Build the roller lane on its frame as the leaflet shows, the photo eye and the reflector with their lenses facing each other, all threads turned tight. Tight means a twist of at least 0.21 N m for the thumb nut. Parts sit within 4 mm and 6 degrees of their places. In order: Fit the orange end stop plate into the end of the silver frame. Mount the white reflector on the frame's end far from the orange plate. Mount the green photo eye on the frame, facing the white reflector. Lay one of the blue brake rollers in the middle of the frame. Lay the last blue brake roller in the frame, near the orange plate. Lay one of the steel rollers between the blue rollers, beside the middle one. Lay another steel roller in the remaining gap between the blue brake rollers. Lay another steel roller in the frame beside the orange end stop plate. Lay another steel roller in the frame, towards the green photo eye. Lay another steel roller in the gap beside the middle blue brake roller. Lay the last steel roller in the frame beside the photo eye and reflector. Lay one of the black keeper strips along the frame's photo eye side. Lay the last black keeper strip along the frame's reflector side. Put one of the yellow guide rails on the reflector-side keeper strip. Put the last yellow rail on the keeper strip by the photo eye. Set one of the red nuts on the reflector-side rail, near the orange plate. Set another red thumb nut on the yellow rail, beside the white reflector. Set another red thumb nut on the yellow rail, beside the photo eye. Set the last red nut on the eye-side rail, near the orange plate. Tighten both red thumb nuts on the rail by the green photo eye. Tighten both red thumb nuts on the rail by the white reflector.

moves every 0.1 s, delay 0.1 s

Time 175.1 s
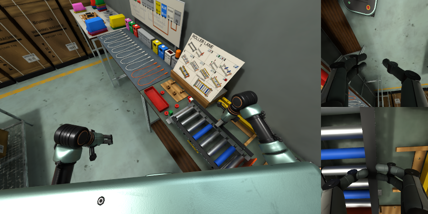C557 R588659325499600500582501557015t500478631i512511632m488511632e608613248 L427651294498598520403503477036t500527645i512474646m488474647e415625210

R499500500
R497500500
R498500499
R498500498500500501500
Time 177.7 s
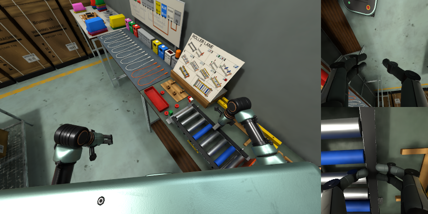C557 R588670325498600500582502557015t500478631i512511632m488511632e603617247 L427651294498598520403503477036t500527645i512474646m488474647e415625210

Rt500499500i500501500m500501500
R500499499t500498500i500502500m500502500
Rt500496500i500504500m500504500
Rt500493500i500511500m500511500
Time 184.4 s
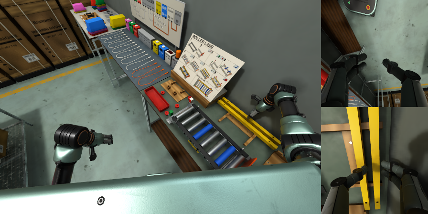C556 R649667345502600501582498557029t500476645i512523646m488523646e616598273 L427651295498598521403503477036t500527645i512474646m488474647e417625211

R508524502
R508523502
R507516502m500505501
R508508501i500505501m500506501
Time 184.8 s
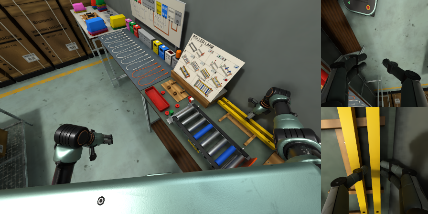C556 R650676345500600500582500558027t500477645i512521646m488520646e613599279 L427651295499598521403504477036t500527645i512474646m488474647e417625211

Ri500506501m500507501
Rt500499500m500507501
Rt500503500i500500501m500500501
Rt500505500i500496500m500496500
Ri500495500m500495500
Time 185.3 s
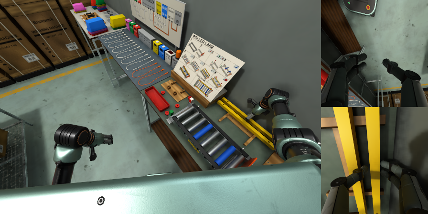C556 R650677346501600500582499558027t500477645i512521647m488521647e612599279 L427651295499598521403504477036t500527645i512474646m488474647e417625211

Rt500505500i500495500m500495500
Rt500505498i500498499m500498499
Rt500519492i500489495m500489495
Rt500531483i500480490m500480490
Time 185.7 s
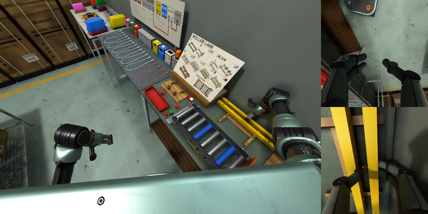C556 R650677345500600500582500558018t500479646i512515647m488514647e611598280 L427651295498598521403503477036t500527645i512474646m488474647e416625211

Rt500535480i500476488m500476488
R504498499t500535480i500476488m500475488
R504485499t500534481i500475488
R504468499m500475487
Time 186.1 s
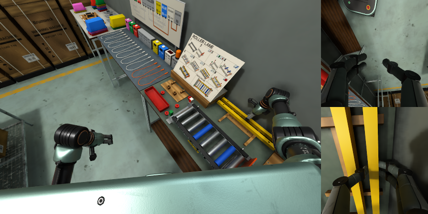C556 R650677345500600500582500558015t500482645i512514646m488514646e611598280 L427651295498598521403503477036t500527645i512474646m488474647e416625211

R500454496500501501500
R494446491
R483454481
R473465473
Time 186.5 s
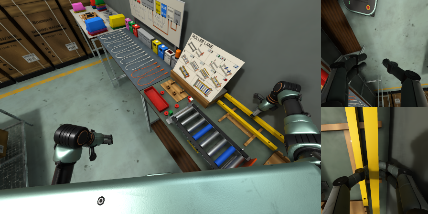C557 R648661343499600499582501557015t500482645i512514646m488514646e617596270 L427651294498598520403503477036t500527645i512474646m488474647e415625210

R465477468
R461486465
R457493467
R452495470
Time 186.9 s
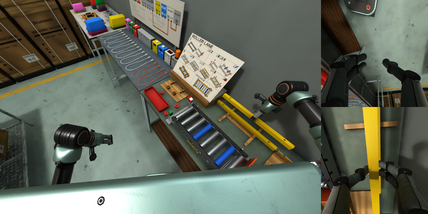C557 R636652331500600499582501557015t500482645i512514646m488514646e629585253 L427651294498598520403503477036t500527645i512474646m488474647e415625210

R448497479
R447497489
R450498499
R456498507
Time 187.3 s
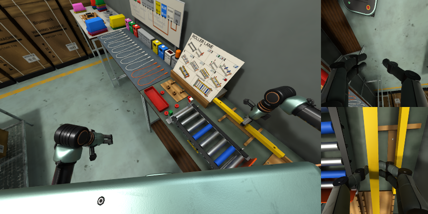C557 R615651323499600499582501557015t500482645i512514646m488514646e634577247 L427651295498598520403503477036t500527645i512474646m488474647e415625210

R463497510
R468497510
R475500508
R481503505
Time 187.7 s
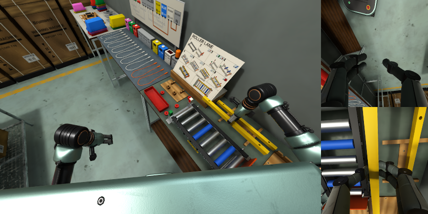C557 R599651327498600499582502557015t500482645i512514646m488514646e621600251 L427651294498598520403503477036t500527645i512474646m488474647e415625210

R490505502
R495506500500499500500
R499503499
hold
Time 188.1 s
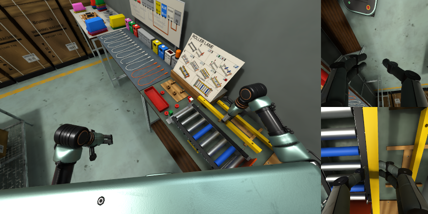C557 R594653329498600498582502557015t500482645i512514646m488514646e613608253 L427651294498598520403503477036t500527645i512474646m488474647e416625210

R500499499
hold
hold
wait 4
R499498498501500499500
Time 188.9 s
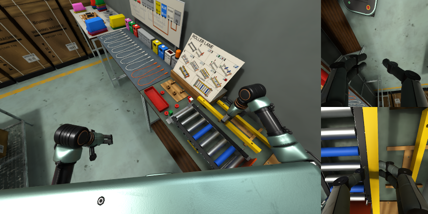C557 R594654329498600499582502558015t500482645i512514646m488514646e613608253 L427651294498598520403503477036t500527645i512474646m488474647e415625210

R498497498502500498500
R498497497503500497500
R498497497503501497500
R498498497502501497500
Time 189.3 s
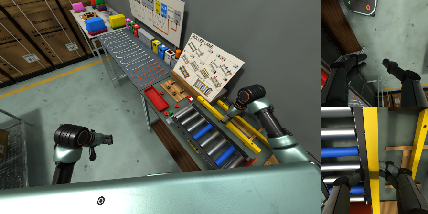C557 R594653328501600502582498558015t500482645i512514646m488514646e613608252 L427651294498598520403503477036t500527645i512474646m488474647e415625210

R497498497502500498500
R492499494
R486499491501500499500
R484499490
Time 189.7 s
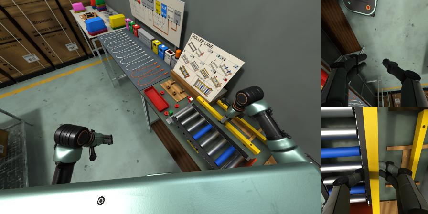C557 R592653327504600504582495557015t500482645i512514646m488514646e612609250 L427651294498598520403503477036t500527645i512474646m488474647e415625210

R487499491
R491500494
R495501497
R498501498
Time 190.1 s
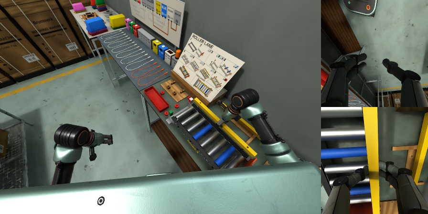C557 R587654324504600504582494557015t500482645i512514646m488514646e609613248 L427651294498598521403503477036t500527645i512474646m488474647e416625210

R500502499
R501502499t500533482i500475486
R501502498
R500501499
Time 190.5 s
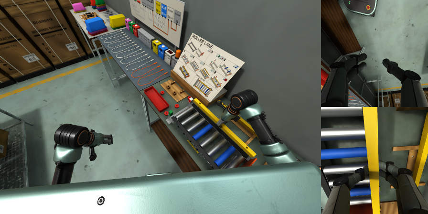C557 R587655324504600504582494557015t500482645i512514646m488514646e608613248 L427651294498598520403503477036t500527645i512474646m488474647e415625210

R499500500
R499500500
R498499499
R498499498
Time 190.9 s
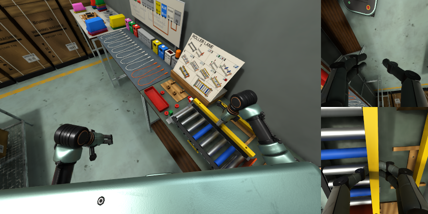C557 R587656324504600504582494557015t500482645i512514646m488514646e607614248 L427651294498598520403503477036t500527645i512474646m488474647e415625210

R498499497
R500499497
R501498497
R502499499
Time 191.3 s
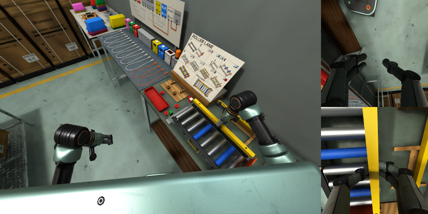C557 R587656324504600504582494557015t500482645i512514646m488514646e607614247 L427651294498598520403503477036t500527645i512474646m488474647e416625210

hold
hold
R500499499
hold
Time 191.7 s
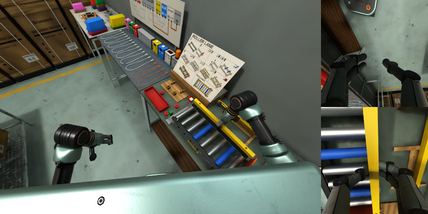C557 R587656324504600504582494557015t500482645i512514646m488514646e608614247 L427651294498598520403503477036t500527645i512474646m488474647e416625210

hold
hold
R500502499
R500506499
R499509499
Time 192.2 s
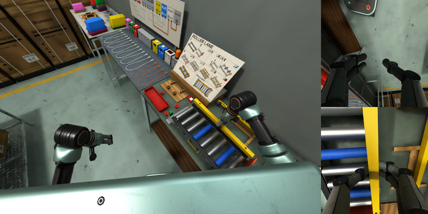C557 R587657324504600504582494557015t500482645i512514646m488514646e607614247 L427651294498598520403503477036t500527645i512474646m488474647e415625210

R499510498
R500509498i500475488m500474486
R500511499
R501512499
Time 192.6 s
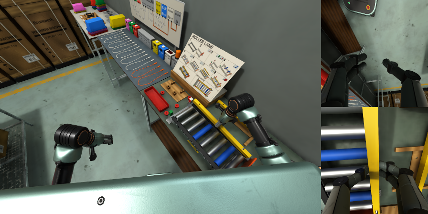C556 R587661324504600505582494557015t500482644i512515646m488514646e606616247 L427651295498598521403503477036t500527645i512474646m488474647e416625211

R501507499
hold
hold
hold
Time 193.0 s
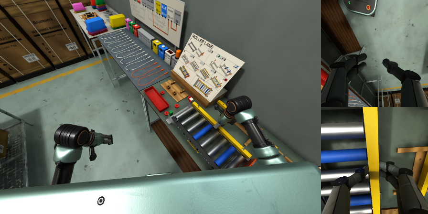C557 R587664324504600504582494557015t500482644i512515646m488515646e603617245 L427651294498598520403503477036t500527645i512474646m488474647e416625210

hold
Rt500525489i500480491m500479490
R499498499t500509497i500493497m500492497
Rt500499500i500501500m500501500
Rt500498500i500502500m500502500
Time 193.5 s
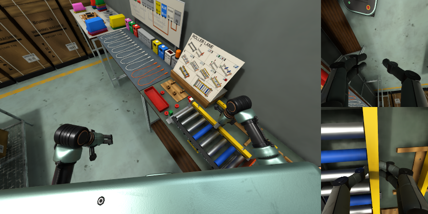C557 R587664324504600504582494557017t500481645i512515646m488515646e603617245 L427651294498598520403503477036t500527645i512474646m488474647e415625210

Rt500497500i500503500m500503500
R500496499t500497500i500503500m500503500
R501483499i500503500
R506471500t500499500i500504500m500505500
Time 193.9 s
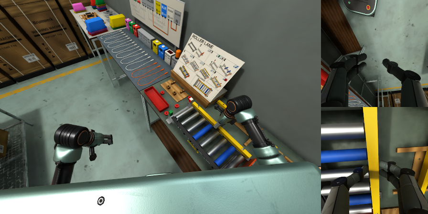C557 R587663324504600504582494557024t500478645i512519646m488518647e603617246 L427651294498598520403503477036t500527645i512474646m488474647e416625210

R523474505499500501500
R539484509i500503500
R549493512499500501500t500499500
R552497512499500501500
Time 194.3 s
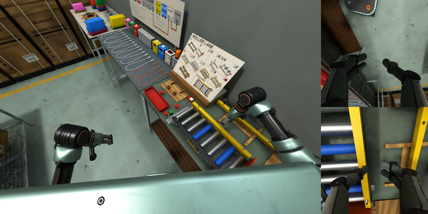C557 R598654327504600503582495557028t500477645i512522646m488522647e616606249 L427651295498598520403503477036t500527645i512474646m488474647e416625210

R550499512
R550498512500500501500
R549498512500500501500
R549500512499500501500
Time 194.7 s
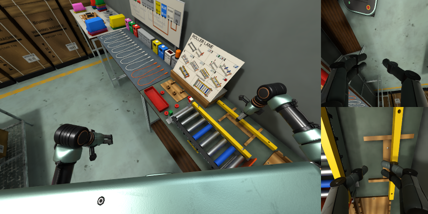C557 R620653333501600502582498557029t500476645i512523646m488523647e625594252 L427651294498598521403503477036t500527645i512474646m488474647e415625210

R544510511
R538520509
R523527505500500500500
R508527501
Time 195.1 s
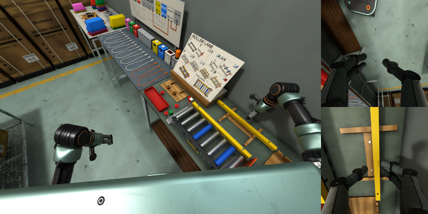C557 R638659337500600500582500557030t500476645i512523646m488523647e623595258 L427651294498598520403503477036t500527645i512474646m488474647e415625210

R501521499
R499512498500500499500
hold
R499501499
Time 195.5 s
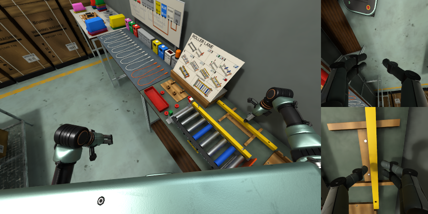C557 R639667337500600500582501557030t500476645i512523646m488523647e619599261 L427651294498598521403503477036t500527645i512474646m488474647e415625210

hold
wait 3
R499498499
hold
R499498500
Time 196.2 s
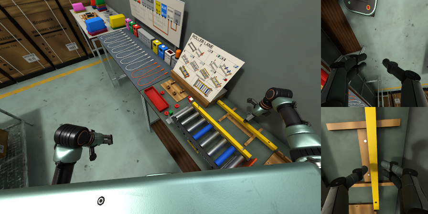C557 R639668338500600500582500557030t500476645i512523646m488523647e618600261 L427651294498598520403503477036t500527645i512474646m488474647e415625210

hold
hold
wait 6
R498508497
R497517496
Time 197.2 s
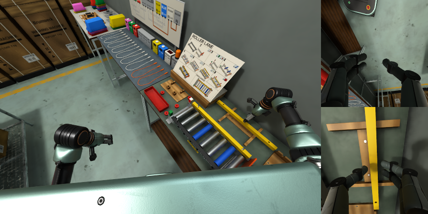C557 R639667338500600500582500557030t500476645i512523646m488523647e618600261 L427651294498598520403503477036t500527645i512474646m488474647e415625210

R497521497
R498518498
R499510499
hold
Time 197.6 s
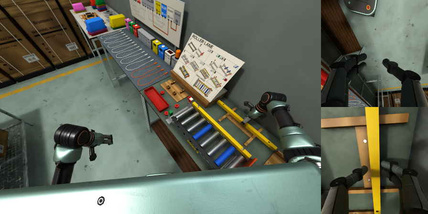C557 R638676337500600500582500557030t500476645i512523646m488523647e615603262 L427651294498598520403503477036t500527645i512474646m488474647e415625210

R499499499
hold
Rt500503500i500496500m500496500
Rt500504500m500495500
Ri500496500m500495500
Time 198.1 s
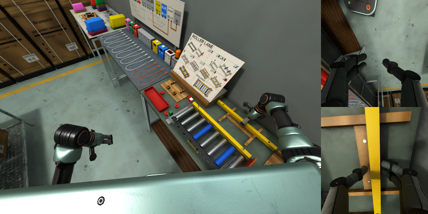C557 R638677337500600500582500557029t500476645i512522646m488522647e615603262 L427651294498598521403503477036t500527645i512474646m488474647e415625210

Rt500504500i500495500m500495500
Rt500504501m500495500
Ri500495500m500500499
Rt500505498i500496498m500495498
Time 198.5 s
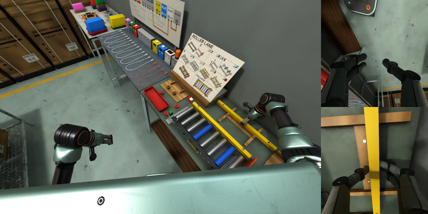C557 R638677337500600500582500557020t500481645i512518647m488518647e615603262 L427651294498598520403503477036t500527645i512474646m488474647e415625210

Rt500518491i500486494m500484494
Rt500529483i500476489m500475489
Rt500532481i500474488m500473488
R499495499i500474488
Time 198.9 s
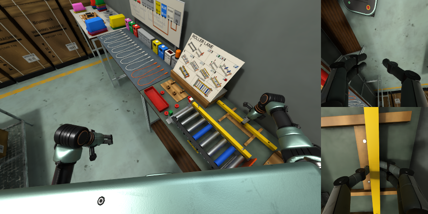C557 R638677337500600500582500557016t500483644i512516646m488516646e615603262 L427651294498598520403503477036t500527645i512474646m488474647e415625210

R499482499m500473487
R500465499500499500500
R500452499500498500500
R498449497500497500500
